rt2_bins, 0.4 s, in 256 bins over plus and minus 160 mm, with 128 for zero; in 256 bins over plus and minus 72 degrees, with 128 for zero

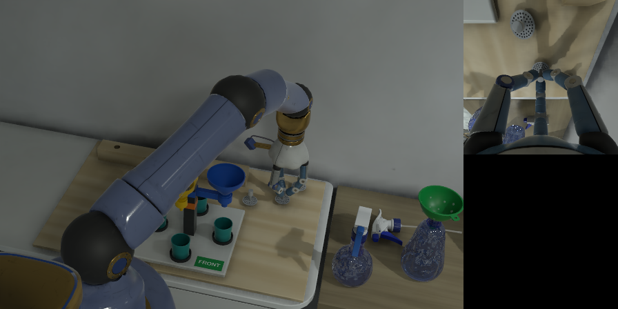R 615 -225 52, 0 0 -100, 87 -50 0, 9, tips 0 -13 147, 11 6 148, -10 5 148. Base. Camera -650 -339 1140, 77 15 -62, 23 -97 5

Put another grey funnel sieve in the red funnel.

0 128 128 136 128 128 128 255 128 134 126 121 124 124 134 125 123 128 128 128
